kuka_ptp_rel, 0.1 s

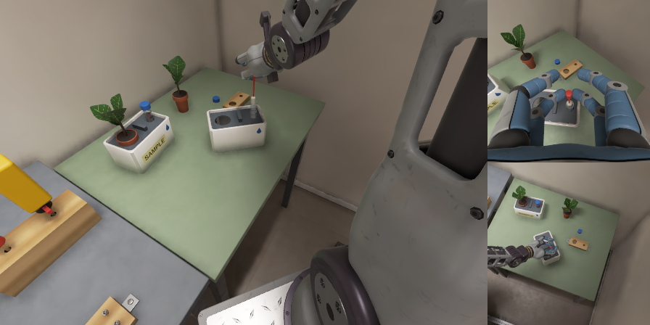R joints 10 9 134 -24 -18 107, 860 -71 246, 82 -2 -58, -2 -100 0, 26, tips 18 -21 147, 18 21 147, -18 12 147, -18 -12 147. Torso joints 370. Base. Camera 299 163 539, 62 -23 -75, -34 -94 0

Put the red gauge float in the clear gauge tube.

PTP_REL {A1 0.01, A2 2.00, A3 0.53, A4 2.07, A5 -2.35, A6 -2.24}
